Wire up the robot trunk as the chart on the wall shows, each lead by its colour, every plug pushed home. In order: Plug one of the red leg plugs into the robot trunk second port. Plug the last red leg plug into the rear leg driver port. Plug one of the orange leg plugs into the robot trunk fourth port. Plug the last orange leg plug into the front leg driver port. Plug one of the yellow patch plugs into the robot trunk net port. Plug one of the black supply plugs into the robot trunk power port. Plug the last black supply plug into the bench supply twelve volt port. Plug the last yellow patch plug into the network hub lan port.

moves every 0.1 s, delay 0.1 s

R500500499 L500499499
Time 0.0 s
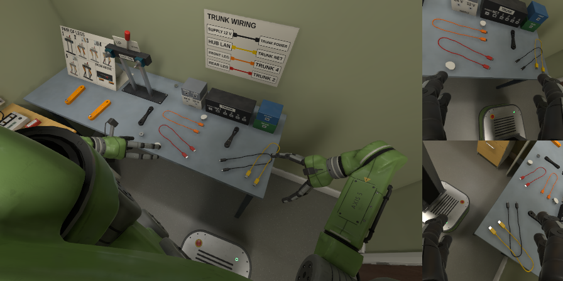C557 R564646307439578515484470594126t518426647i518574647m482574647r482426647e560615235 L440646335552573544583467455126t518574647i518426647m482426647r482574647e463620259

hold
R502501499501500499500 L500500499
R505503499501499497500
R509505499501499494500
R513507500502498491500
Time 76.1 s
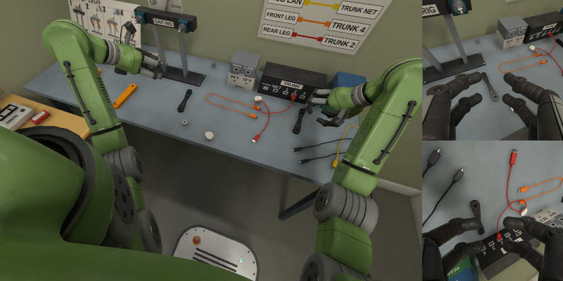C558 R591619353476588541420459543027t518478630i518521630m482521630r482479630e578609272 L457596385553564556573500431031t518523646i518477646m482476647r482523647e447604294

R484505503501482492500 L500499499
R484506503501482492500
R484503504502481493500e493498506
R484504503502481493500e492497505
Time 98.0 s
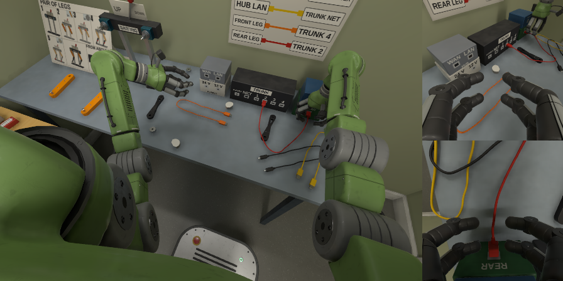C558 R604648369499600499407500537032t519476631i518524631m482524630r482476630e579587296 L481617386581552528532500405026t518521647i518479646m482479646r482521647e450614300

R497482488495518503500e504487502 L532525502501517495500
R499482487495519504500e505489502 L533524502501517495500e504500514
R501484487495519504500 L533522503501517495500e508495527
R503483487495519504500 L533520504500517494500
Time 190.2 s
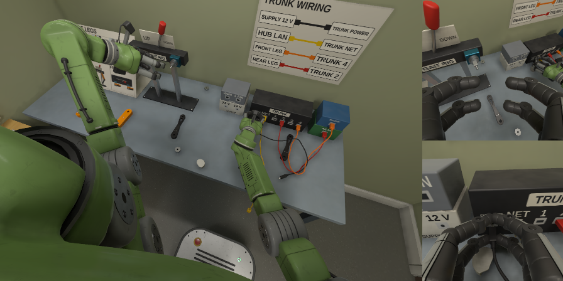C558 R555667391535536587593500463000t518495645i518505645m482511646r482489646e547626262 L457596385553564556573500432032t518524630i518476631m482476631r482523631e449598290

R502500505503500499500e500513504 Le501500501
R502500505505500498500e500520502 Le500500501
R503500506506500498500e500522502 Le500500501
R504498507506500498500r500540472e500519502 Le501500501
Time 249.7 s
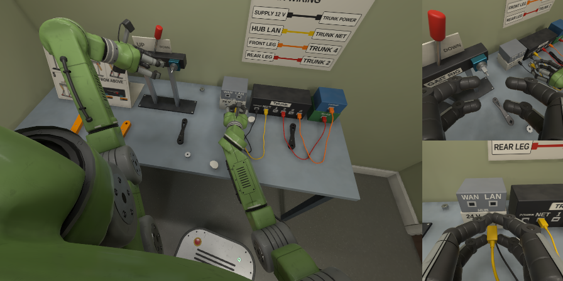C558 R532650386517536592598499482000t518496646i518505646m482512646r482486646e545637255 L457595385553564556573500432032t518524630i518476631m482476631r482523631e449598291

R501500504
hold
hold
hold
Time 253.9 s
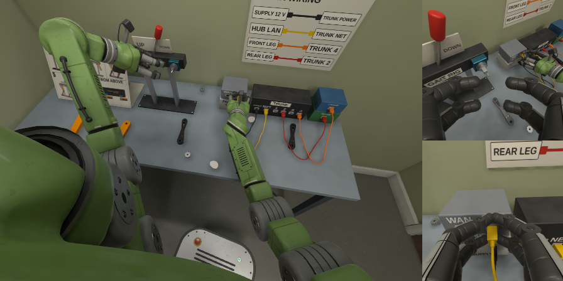C558 R536651404517531594598500482000t518496646i518505646m482512645r482486645e543630270 L457595385553564556573500432032t518524630i518476631m482476631r482523631e449598290

Rt500498497i500497495m500492496r500509496
Rt500483501i500516500m500509501r500493501
Rt500482501i500519501m500511501r500490501
R501499498t500486502m500512501r500489501
Rm500507501r500494501
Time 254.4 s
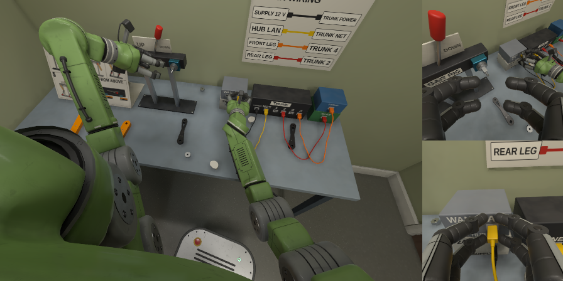C558 R536651404517531594598500482016t518482646i518515646m482518646r482481646e543630270 L457595385553564556573500432032t518524630i518476631m482476631r482523631e449598291

Rm500502500r500498500
Rm500499500r500501500
hold
R500498498
R499492492
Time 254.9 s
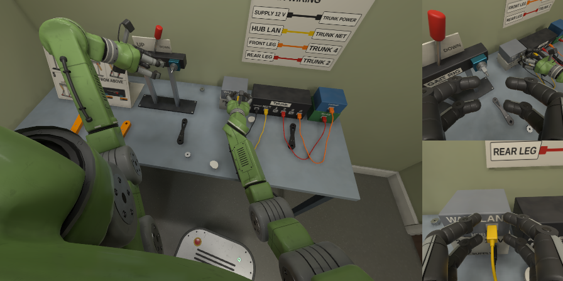C558 R536651404517531594598500482031t518477647i518523647m482524647r482476647e543630270 L457595385553564556573500432032t518524630i518476631m482476631r482523631e449598291

R498486485
R496481476
R495479468499500500500
R494479461496500500500
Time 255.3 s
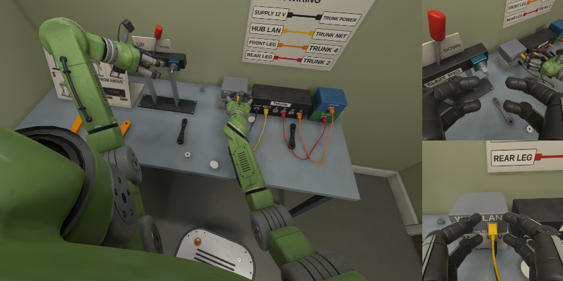C558 R534646397517531594598500482031t518477647i518523647m482524647r482477647e544632265 L457595385553564556573500432032t518524630i518476631m482476631r482523631e449598290

R493481456493500501500
R493484454489500502500
R493487454486500502500
R492488456485500502500
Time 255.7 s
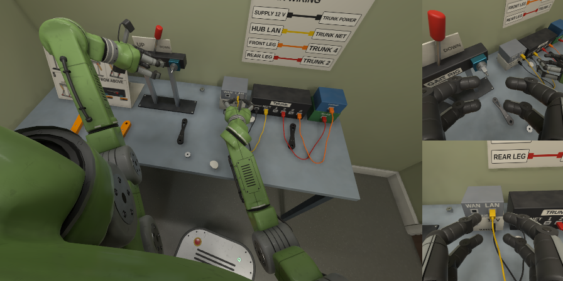C558 R531639380516542589599500483031t518477647i518523647m482524647r482477647e545635254 L457595385553564556573500432032t518524630i518476631m482476631r482523631e449598291

R493489458485501502500
R494491463487501502500
R495492469489500502500
R496494477493500501500
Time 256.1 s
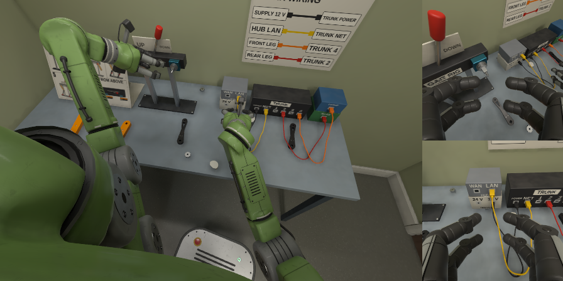C558 R528636363514558580599500483031t518477647i518523647m482524647r482477647e545634249 L457595385553564556573500432032t518524630i518476631m482476631r482523631e449598291

R498496483
R500499490
hold
R501499499
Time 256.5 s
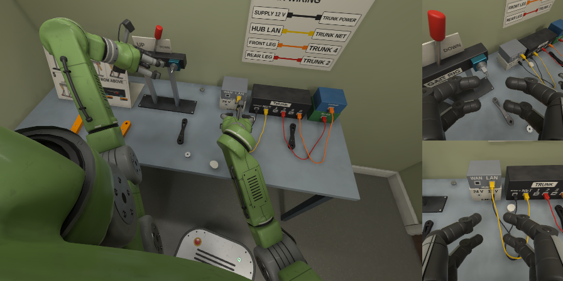C558 R527635358514562578599499483031t518477647i518523647m482524647r482477647e545634247 L457595385553564556573500432032t518524630i518476631m482476631r482523631e449598291

R500499499
hold
hold
hold
hold
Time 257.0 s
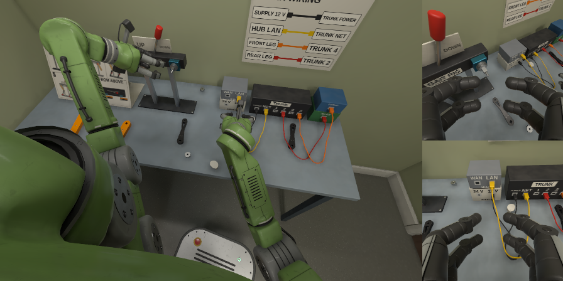C558 R527634357514562577598499483031t518477647i518523647m482524647r482477647e545634247 L457595385553564556573500432032t518524630i518476631m482476631r482523631e449598291

hold
hold
hold
hold
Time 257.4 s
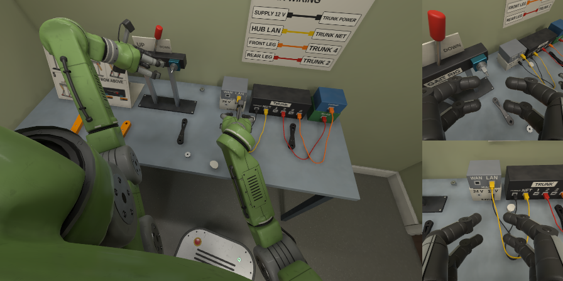C558 R527634357514562577598499483031t518477647i518523647m482524647r482477647e545634247 L457595385553564556573500432032t518524630i518476631m482476631r482523631e449598291

hold
hold
hold
hold
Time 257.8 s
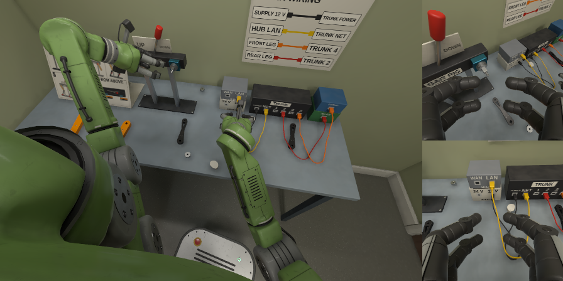C558 R527634357514562577598499483031t518477647i518523647m482524647r482477647e545634247 L457595385553564556573500432032t518524630i518476631m482476631r482523631e449598291

done
